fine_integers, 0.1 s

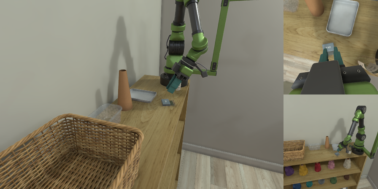R 267 30 70, 19 -46 -87, -93 -38 0, 22. Camera 947 148 357, -85 -32 -42, -35 94 -1
26715,3012,7031,23091,-15550,6201,2165

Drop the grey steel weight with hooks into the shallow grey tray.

27871,2859,6476,23158,-15469,6221,5445
